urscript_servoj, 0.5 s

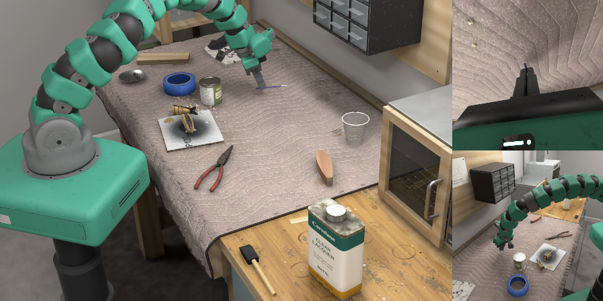R joints 49 21 -24 12 5 17 61, 697 -264 38, 16 -28 -95, 91 41 3, 3. Torso joints 423. Camera -1071 -898 980, 78 34 -53, 36 -93 -7
servoj([0.8490, 0.3706, -0.4186, 0.2033, 0.0858, 0.2993, 1.0684])
rq_move(249)
set_torso([0.423])

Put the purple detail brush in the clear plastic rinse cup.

servoj([0.7837, 0.2799, -0.2663, 0.3511, 0.6029, 0.1378, 0.9191])
rq_move(246)
set_torso([0.421])
